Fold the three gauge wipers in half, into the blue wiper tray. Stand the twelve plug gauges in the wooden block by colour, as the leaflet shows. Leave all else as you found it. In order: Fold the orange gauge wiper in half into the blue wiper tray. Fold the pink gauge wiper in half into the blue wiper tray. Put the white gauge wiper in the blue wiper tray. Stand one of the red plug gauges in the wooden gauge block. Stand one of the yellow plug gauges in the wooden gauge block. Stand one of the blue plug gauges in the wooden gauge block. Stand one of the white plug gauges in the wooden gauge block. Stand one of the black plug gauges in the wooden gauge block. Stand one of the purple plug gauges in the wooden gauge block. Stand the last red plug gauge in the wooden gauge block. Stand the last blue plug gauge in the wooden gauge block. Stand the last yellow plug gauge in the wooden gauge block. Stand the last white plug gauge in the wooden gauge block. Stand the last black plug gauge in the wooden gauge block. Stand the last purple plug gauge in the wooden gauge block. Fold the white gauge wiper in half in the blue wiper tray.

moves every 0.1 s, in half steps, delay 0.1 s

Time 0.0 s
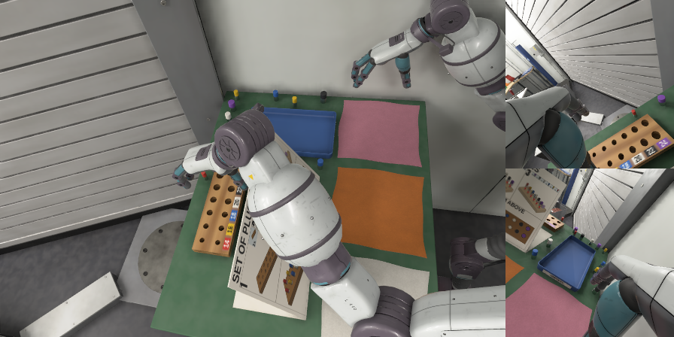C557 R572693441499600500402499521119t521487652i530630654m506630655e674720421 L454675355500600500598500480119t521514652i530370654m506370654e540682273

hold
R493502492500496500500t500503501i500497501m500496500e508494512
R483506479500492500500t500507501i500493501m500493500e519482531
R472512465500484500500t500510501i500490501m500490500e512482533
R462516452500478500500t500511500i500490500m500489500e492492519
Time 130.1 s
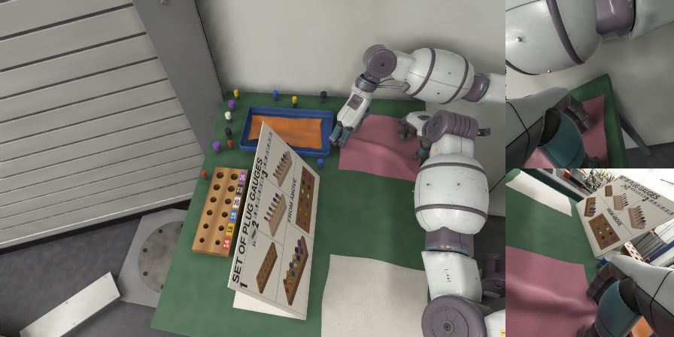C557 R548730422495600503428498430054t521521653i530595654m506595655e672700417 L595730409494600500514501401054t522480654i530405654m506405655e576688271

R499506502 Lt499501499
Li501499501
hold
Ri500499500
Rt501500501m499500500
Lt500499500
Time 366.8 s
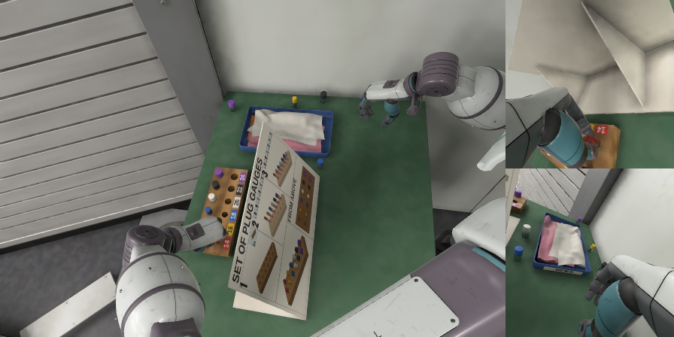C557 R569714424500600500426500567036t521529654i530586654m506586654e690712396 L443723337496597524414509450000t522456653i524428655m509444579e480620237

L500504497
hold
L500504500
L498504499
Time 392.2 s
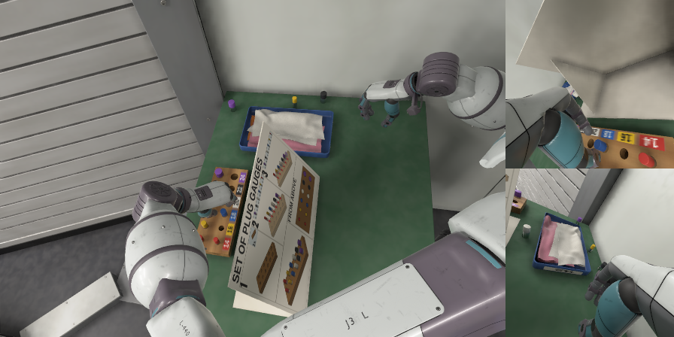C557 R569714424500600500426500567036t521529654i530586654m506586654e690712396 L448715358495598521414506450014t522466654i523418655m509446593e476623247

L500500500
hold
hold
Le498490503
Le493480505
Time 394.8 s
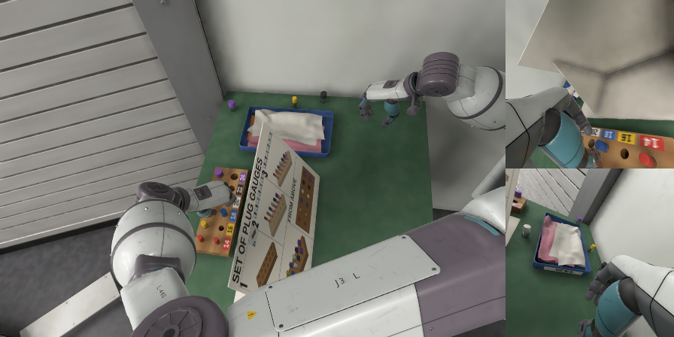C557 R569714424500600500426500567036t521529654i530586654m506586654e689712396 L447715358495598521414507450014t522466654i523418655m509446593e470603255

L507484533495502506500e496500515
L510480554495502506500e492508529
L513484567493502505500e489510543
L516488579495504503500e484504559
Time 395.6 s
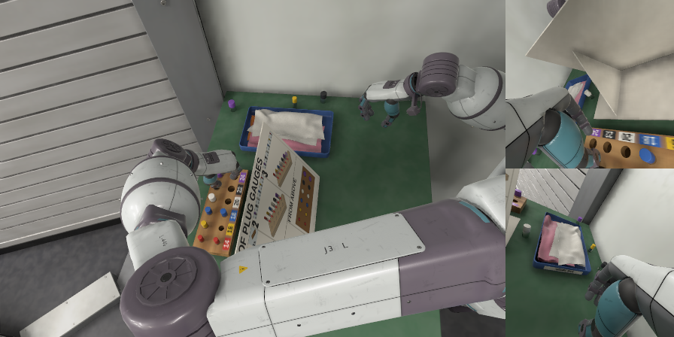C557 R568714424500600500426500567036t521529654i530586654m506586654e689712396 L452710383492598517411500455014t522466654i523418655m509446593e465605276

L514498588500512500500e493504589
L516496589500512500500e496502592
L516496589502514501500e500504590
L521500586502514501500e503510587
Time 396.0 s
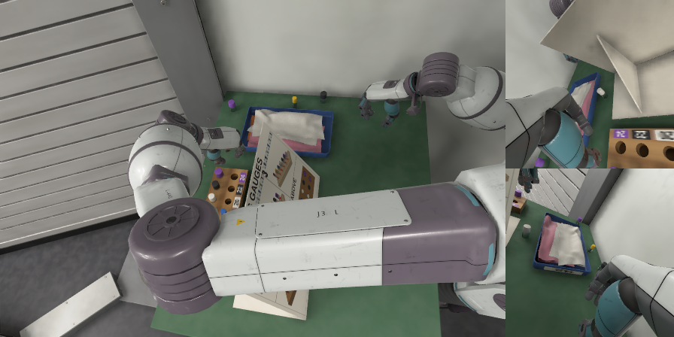C557 R568714424500600501426500567036t521529654i530586654m506586654e689712396 L454709400493598518408501462014t522466654i523418655m509446593e464605290

L524498586500512500500e505510586
L531498583499512502500e510508584
L538500581500514503500e512508581
L542498579502514501500e515506578
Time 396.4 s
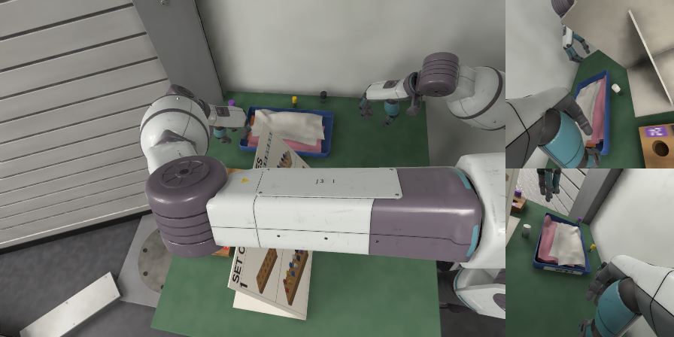C557 R569714424501600500426500567036t521529654i530586654m506586654e690712396 L460709419495598518404500472014t522466654i523418655m509446593e466608312

L547498576500514500500e516508576
L549500573500512500500e518508573
L552498572502512501500e521508570
L554498571502510501500e524506570
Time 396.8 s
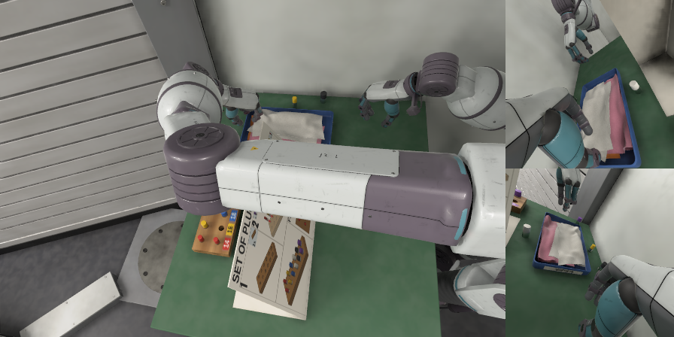C557 R569714424501600500426500567036t521529654i530586654m506586654e690712396 L469709433497598519402501481014t522466654i523418655m509446593e468609325

L558500569500510500500e525508568
L564506564500508500500e524508563
L568508559502508501500e525508556
L570510553502506501500e524508550
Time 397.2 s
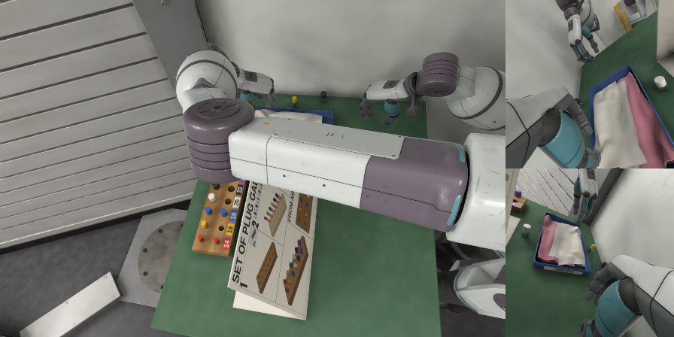C557 R569714424501600500426500567036t521529654i530586654m506586654e690712396 L481709448498598519401501488014t522466654i523418655m509446593e473611339

L574512549500506500500e525510548
L575520544500506500500e525514548
L572518545502506501500e525512546
L564518538e524512540
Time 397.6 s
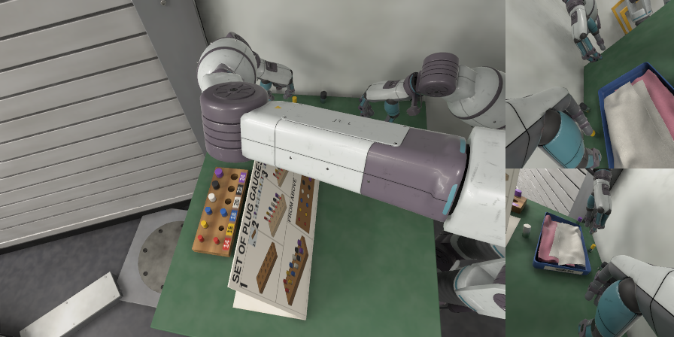C557 R569714424501600500426500567036t521529654i530586654m506586655e690712396 L496712458499598519400500493014t522466654i523418655m509446593e479613349

L556524529500504500500e524516534
L532526518e517518521
L513528506e510520510
L501520498e503512500
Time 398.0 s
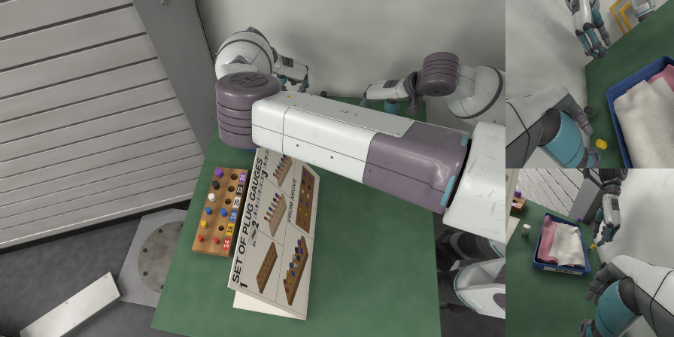C557 R569714424500600500426500567036t521529654i530586654m506586654e690712396 L507717465499598519400500495014t522466654i523418655m509446593e484616357

L497504500
hold
hold
hold
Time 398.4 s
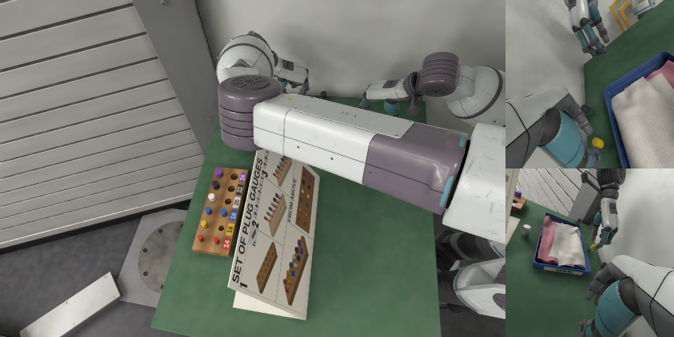C557 R568714424500600500426500567036t521529654i530586654m506586654e690712396 L507719465499598519400500495014t522466654i523418655m509446593e484618357

hold
L500502500
L503506500
L504510501500498500500
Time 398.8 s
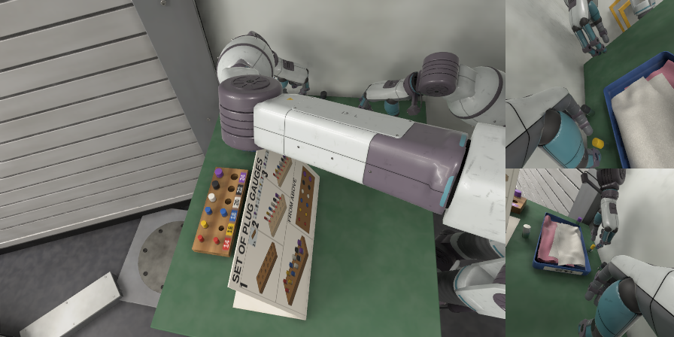C557 R569714424500600500426500567036t521529654i530586654m506586654e690712396 L507720465499598519400500495014t522466654i523418655m509446593e484618357

L504512501
L502512501
L500512500
L500512500
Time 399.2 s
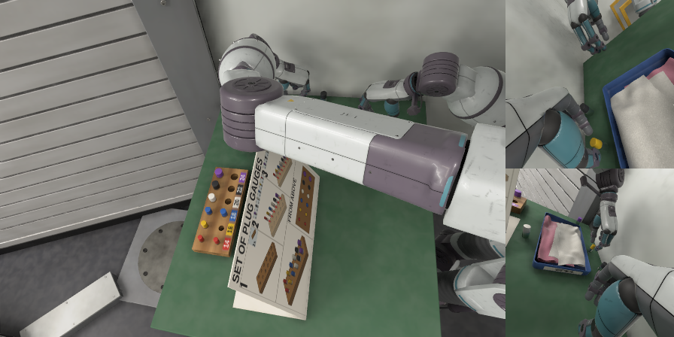C557 R569714424500600500426500567036t521529654i530586654m506586654e690712396 L508722465499598519400500494014t522466654i523418655m509446593e485619357

L500510500
L500510500
L500510500
L500510500
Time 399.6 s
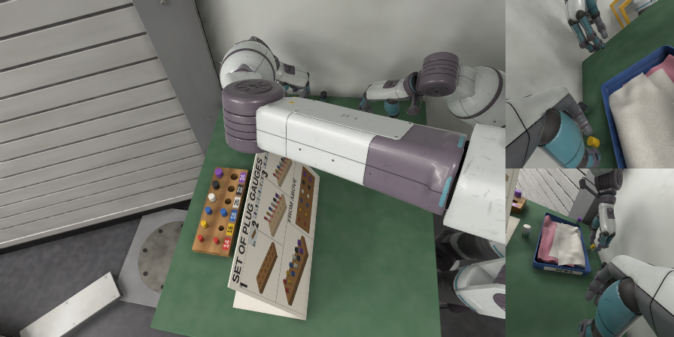C557 R569714424500600500426500567036t521529654i530586654m506586654e690712396 L508724465499598519400500494014t522466654i523418655m509446593e485622358

hold
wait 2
Lt499496500i500503500
L500502497t499495500i500505500
Lt499494500
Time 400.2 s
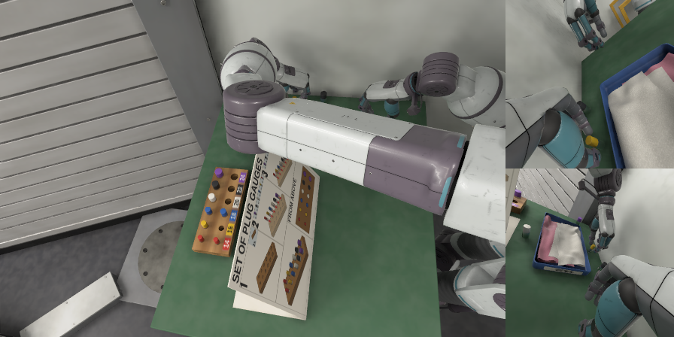C557 R569714424500600500426500567036t521529654i530586654m506586655e690712396 L508725465499598519400500494011t521464654i523419655m509446593e486622358

Lt500495500i500505500
Lt500495500i500505500
Lt500495500i500505500
Lt500499500i500501500
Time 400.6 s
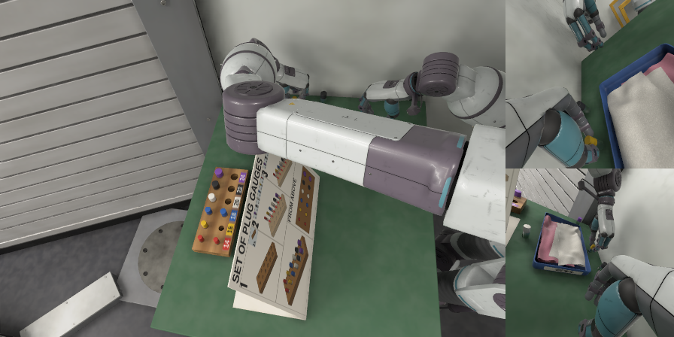C557 R569714424500600500426500567036t521529654i530586654m506586654e690712396 L508725465499598519400500494003t521459654i524424655m509446593e485622358

Lt501491497i501508497m500500498
L500500500t502483494i503517494m500501496
Lt503476491i504523491
Lt503478492m500500496
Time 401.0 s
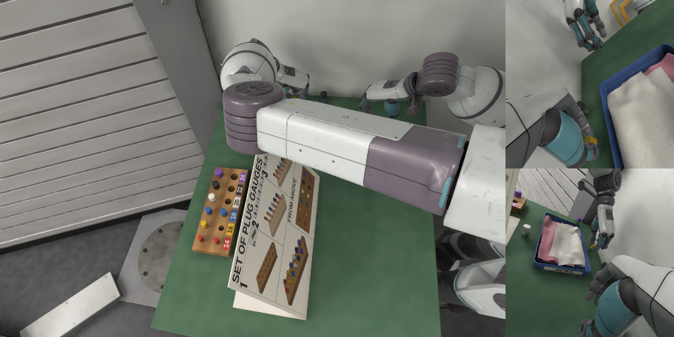C557 R569714424500600500426500567036t521529654i530586654m506586654e690712396 L508725465499598519400500494000t521456653i524426655m509446590e485622358

Lt503478492i504523491m500500496
Lm500500496
Lm500500496
hold
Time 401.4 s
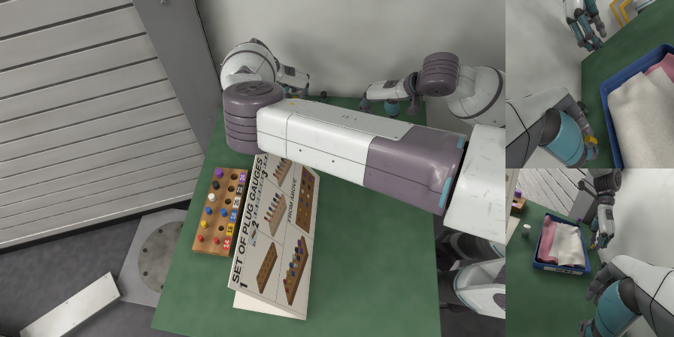C557 R569714424500600500426500567036t521529654i530586654m506586654e690712396 L508725465499598519400500494000t521456653i524426655m509446586e485622358

Lm500500496
hold
Lm500500496
hold
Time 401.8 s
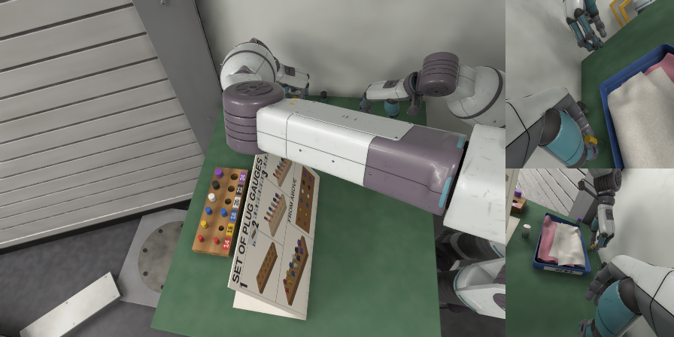C557 R569714424500600500426500567036t521529654i530586654m506586655e690712396 L508725465499598519400500494000t521456653i524426655m509446582e485622358

Lm500499498
hold
hold
L498484499e496486499
L498466499e491472495
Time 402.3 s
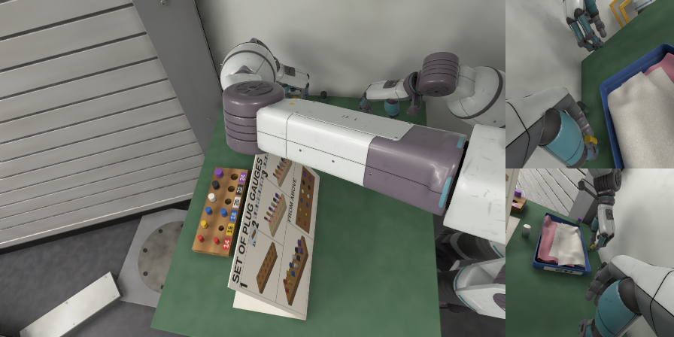C557 R569714424500600500426500567036t521529654i530586654m506586655e690712396 L508724465499598519400500494000t521456653i524426655m509445579e485621357

L495442496e484460488
L492434491e481458482
L474440482e477462471
L452456470500498497500e475472464
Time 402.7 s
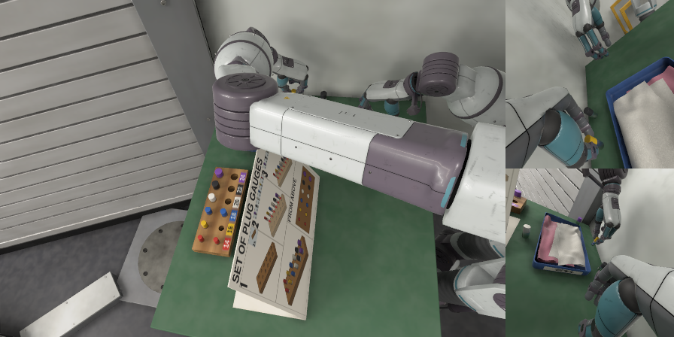C557 R569714424500600500426500567036t521529654i530586654m506586654e690712396 L506713463498598520400499494000t521456653i524426655m509445579e482615355

L433474462500496497500e474486459
L423484459498494499500e476492456
L422492456500494500500e478496457
L427494454500494500500e479496455
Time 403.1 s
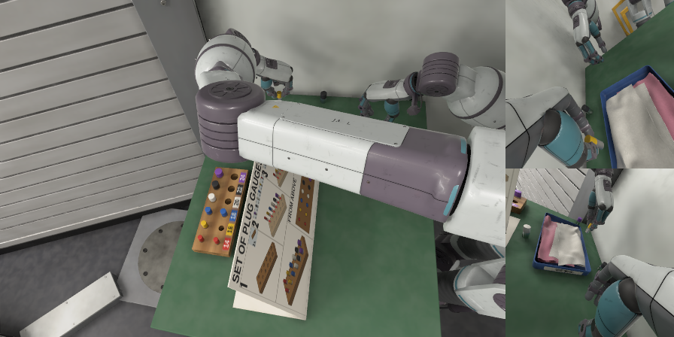C557 R568714424500600500426500567036t521529654i530586654m506586654e690712396 L493708455499598519400500491000t521456653i524426655m509445579e477611347

L427496450500494500500e479496453
L431496445498494499500e477496449
L436498439498492499500e476494443
L441500435500490500500e476494437
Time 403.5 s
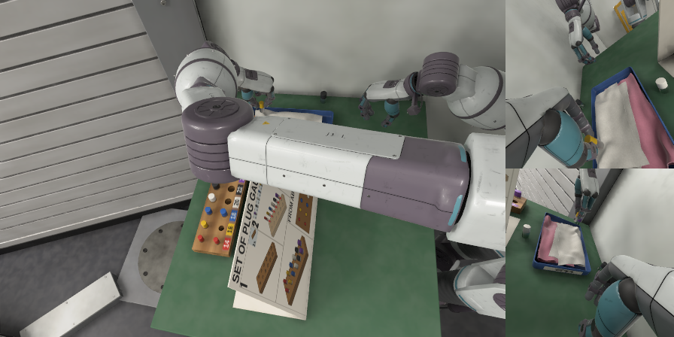C557 R569714424500600500426500567036t521529654i530586654m506586654e690712396 L477708443498598519401501486000t521456653i524426655m509445579e471610334

L444498432500488500500e476490430
L449500429500488500500e479492430
L452502426497488500500e482494427
L453498424499488502500e484490424
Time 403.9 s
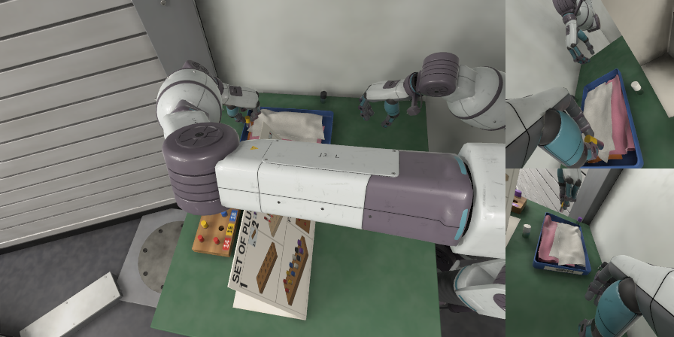C557 R569714424500600500426500567036t521529654i530586654m506586654e690712396 L465707428496598519403500477000t521456653i524426655m509445579e467608319

L458504421498486499500e485492422
L461504420500486500500e487492420
L468502418500486500500e489492417
L475500416500488500500e495490414
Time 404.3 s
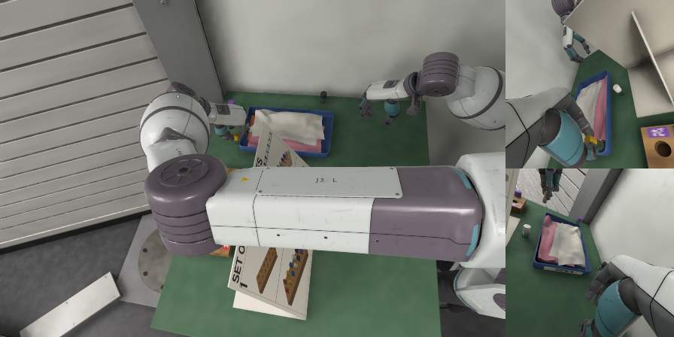C557 R569714424500600500426500567036t521529654i530586654m506586654e690712396 L458708414494598518405500469000t521456653i524426655m509445579e465607306

L482500414500488497500e497490413
L485502414498488499500e500490413
L486506412498486499500e503494413
L485502414500486500500e507492411
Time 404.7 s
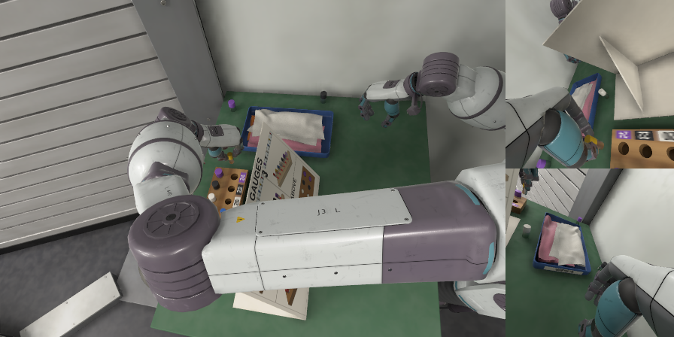C557 R569714424500600500426500567036t521529654i530586654m506586654e690712396 L454709393492598517409500459000t521456653i524426655m509445579e464604283

L485502414500488500500e510494413
L489506412498490499500e512498420
L486506412500492497500e517498421
L483502415501496498500e519498425
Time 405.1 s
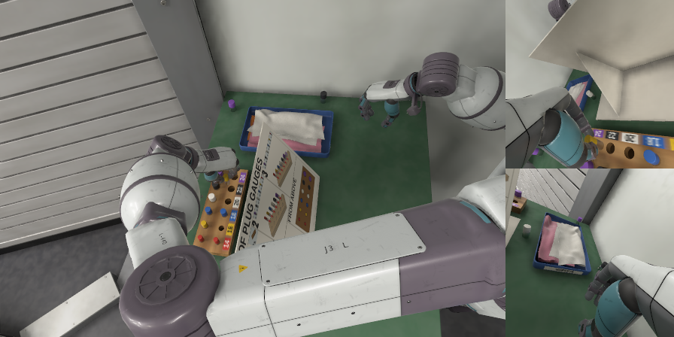C557 R569714424500600500426500567036t521529654i530586654m506586654e690712396 L451709377491598517412500453000t521456653i524426655m509445579e466604270

L483504412501498498500e519502428
L483504412502498497500e519502431
L480502413504498495500
L482504417503498492500
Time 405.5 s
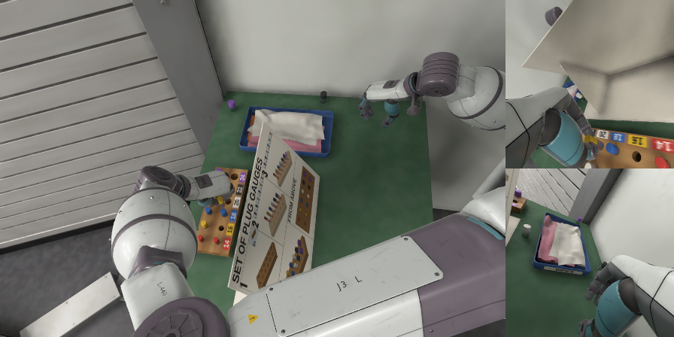C557 R569714424500600500426500567036t521529654i530586654m506586654e690712396 L447710359492598519413503451000t521456653i524426655m509445579e470604255

L487518433502500494500
L491530457502500497500
L495536481
L498530496
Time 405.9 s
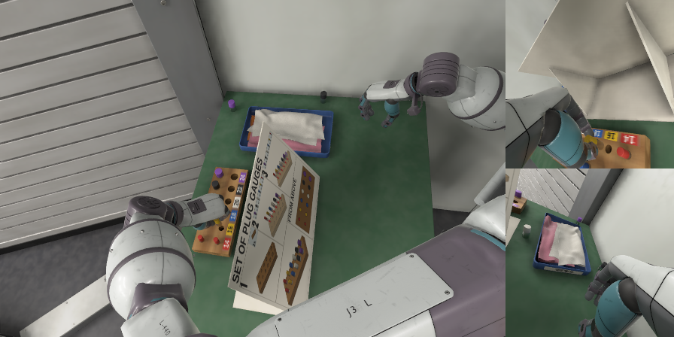C557 R569714424500600500426500567036t521529654i530586654m506586654e690712396 L445715347496598521413507450000t521456653i524426655m509445579e474606246

L500518500
hold
L500500500
hold
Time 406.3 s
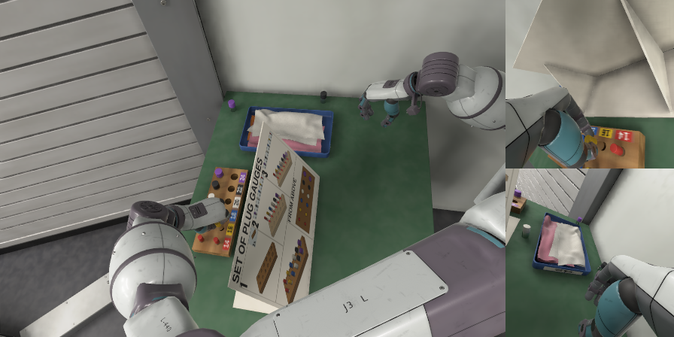C557 R569714424500600500426500567036t521529654i530586654m506586654e689712396 L445717347496598521413507450000t521456653i524426655m509445579e473607246

hold
L502502501
L502504501
L501504498
L500504500
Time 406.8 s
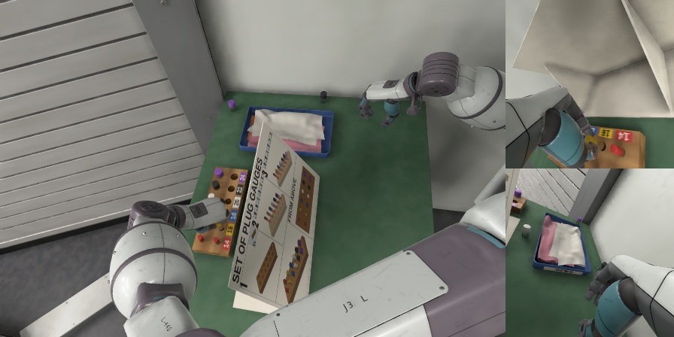C557 R569714424500600500426500567036t521529654i530586654m506586654e689712396 L445718347495598521413507450000t521456653i524426655m509445579e473607247

L500504500
hold
L500502500
L500502500
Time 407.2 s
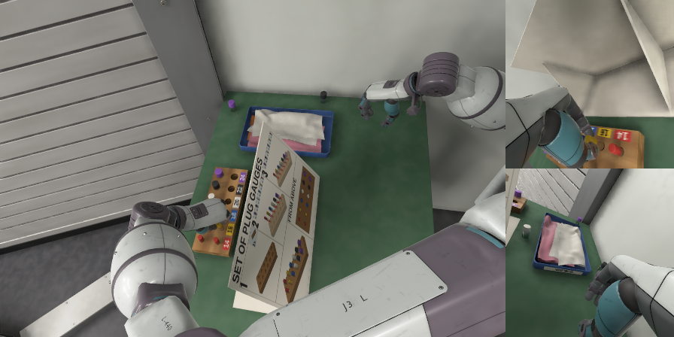C557 R569714424500600500426500567036t521529654i530586654m506586654e689712396 L445719347495598521413507450000t521456653i524426655m509445579e473608247

hold
L500502500
L500502500e498494506
L500504500
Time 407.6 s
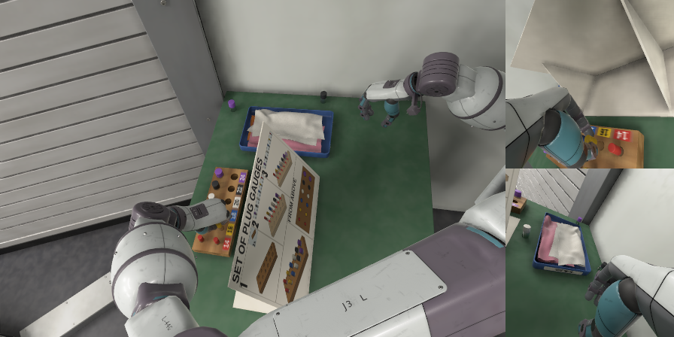C557 R569714424500600500426500567036t521529654i530586654m506586654e689712396 L445719347495598521413507450000t521456653i524426655m509445579e473608247

L500504500
L501510498
L500508500
L500508500
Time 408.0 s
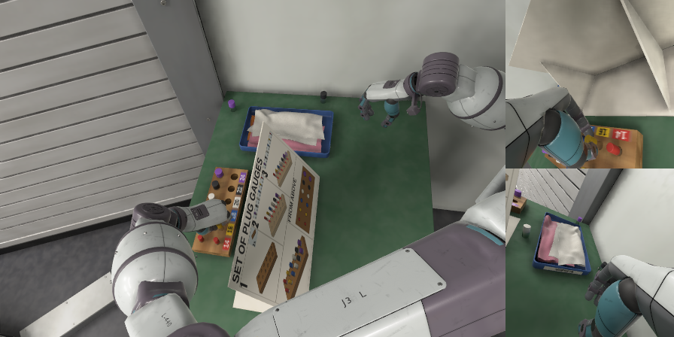C557 R569714424500600500426500567036t521529654i530586654m506586654e690712396 L445720347496598521413507450000t521456653i524426655m509445579e473607248

L500508500
L500508500
L500508500
L500506500
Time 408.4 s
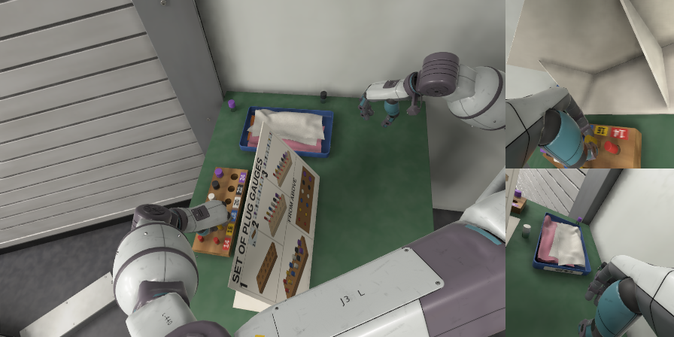C557 R569714424500600500426500567036t521529654i530586654m506586654e690712396 L445722347495598521413507450000t521456653i524426655m509445579e472608249

L500504500
L500504500
L500504500
L500504500
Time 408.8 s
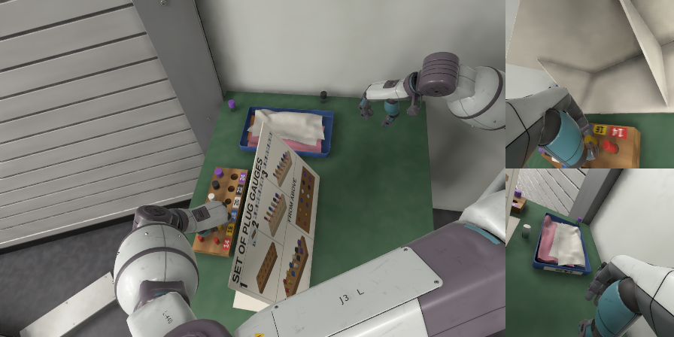C557 R569714424500600500426500567036t521529654i530586654m506586654e690712396 L445723347495598521413507450000t521456653i524426655m509445579e472609249

Lt504479492m500499500
L500502500
hold
hold
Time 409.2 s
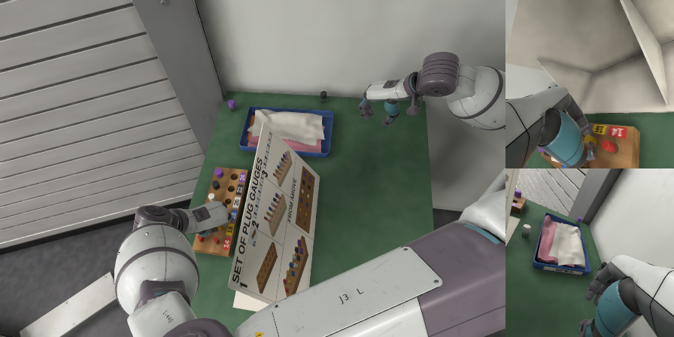C557 R569714424500600500426500567036t521529654i530586654m506586654e690712396 L445724347495598521413507450000t521456653i524426655m509444579e472609250

Lt502489497i502512496
Lt500500501i500501500
Lt500501500i500499500
hold
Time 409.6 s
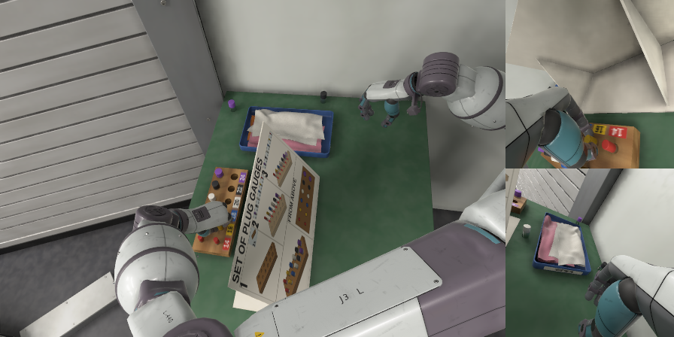C557 R569714424500600500426500567036t521529654i530586654m506586654e690712396 L445723347495598521413507450002t521458653i524425655m509444579e472609250

Lt500500499i500499500
L500502500t501501500
Lt500505500i499496500m500500501
Lt501508500i499494499m500499504
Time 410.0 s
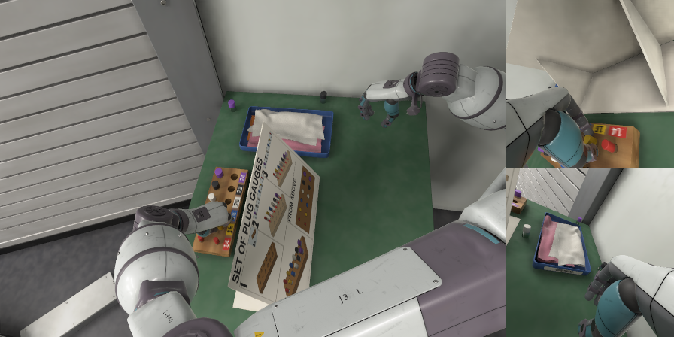C557 R569714424500600500426500567036t521529654i530586654m506586654e690712396 L445724347495598521413507450004t521458653i524424655m509444579e472609250

Lt501509500m500502508
Lt501508501i500498500m500504507
Lt501506501m500501507
Lm499500506
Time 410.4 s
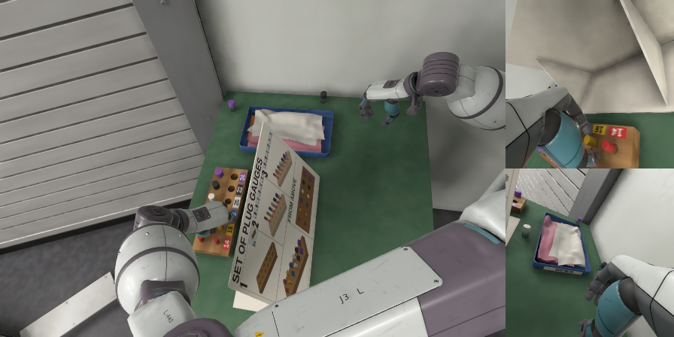C557 R569714424500600500426500567036t521529654i530586654m506586654e690712396 L445724347495598521413507450012t521465652i523418654m509446586e472609250

L498498499i500501500m499498504
L498490499m500500503
L498480499t501501501m500500502
L500470500t500497500
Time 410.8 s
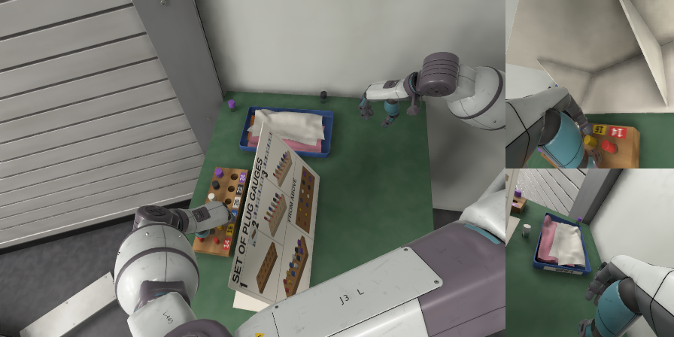C557 R569714424500600500426500567036t521529654i530586654m506586654e690712396 L445723347495598521413507450015t522468653i523419655m508446592e473609249

L500468500
L502470501
L500478500
hold
